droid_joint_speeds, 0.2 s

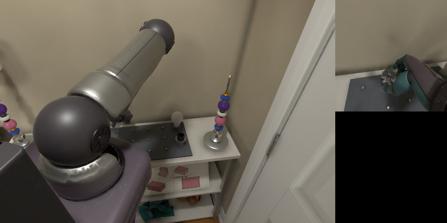R joints 4 83 31 101 11 -44 -7, 514 244 89, 5 42 -91, 99 -11 0, 27, tips 15 17 124, 15 74 125, 6 44 69, -10 40 61, -21 40 55. Torso joints 854. Base. Camera -117 -219 765, 74 23 -64, 30 -95 0

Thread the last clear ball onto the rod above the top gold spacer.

[0.29, -0.47, 0.08, 0.49, 0.39, -0.19, 0.08, 0.88, 0.000, 0.000, 0.000, 0.000, 0.000, 0.000, 0.000, 0.000, -0.005, 0.000, 0.000, -0.009, -0.003, 0.001, -0.006, 0.008, 0.000, 0.000, 0.00]
